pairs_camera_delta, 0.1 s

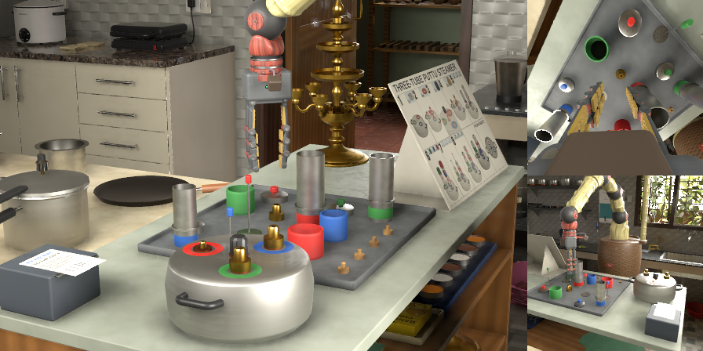R 10 -34 1766, 2 97 25, 97 -8 21, 46. Base. Camera 571, -1 -96 -26

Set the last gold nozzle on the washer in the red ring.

position x=+13 y=+31 z=+25 rotation rx=+0.4 ry=-6.8 rz=-1.7 | base forward=+0 left=+0 turn_left=+0.0
